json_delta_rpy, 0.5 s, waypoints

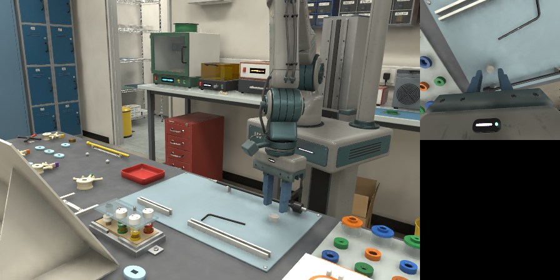R 393 237 44, 0 0 -100, 7 -100 0, 36. Camera 922 724 385, -56 -79 -27, -82 57 2

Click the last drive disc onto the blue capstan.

{"arm": {"position": {"x": -1.2, "y": -1.9, "z": -28.3}}}
